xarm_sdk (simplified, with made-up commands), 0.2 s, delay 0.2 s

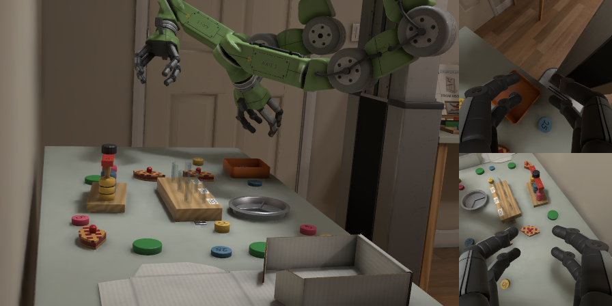R 449 -274 255, 31 64 -71, 90 -43 0, 48, tips 18 -32 146, 18 32 147, -18 32 147, -18 -32 147. L 172 -143 145, -53 -37 -76, -57 82 0, 43, tips 19 30 147, 18 -30 147, -18 -29 146, -18 29 147. Base. Camera 778 1387 418, -31 -93 -21, -95 30 7
right.set_servo_cartesian([448.7, -274.2, 255.2, -180.0, -45.0, 64.4])
right.set_gripper_position(322)
right.move_thumb(18.4, -31.7, 146.2)
right.move_index(18.4, 32.0, 146.5)
right.move_middle(-18.4, 32.1, 146.6)
right.move_ring(-18.4, -32.0, 146.9)
left.set_servo_cartesian([171.8, -142.6, 145.4, 179.7, -40.3, -145.2])
left.set_gripper_position(292)
left.move_thumb(18.5, 29.7, 146.8)
left.move_index(18.4, -29.6, 146.9)
left.move_middle(-18.4, -29.0, 146.5)
left.move_ring(-18.4, 29.2, 146.5)
base.move(0.0, 0.0, 0.0)

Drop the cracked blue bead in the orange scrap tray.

finish()
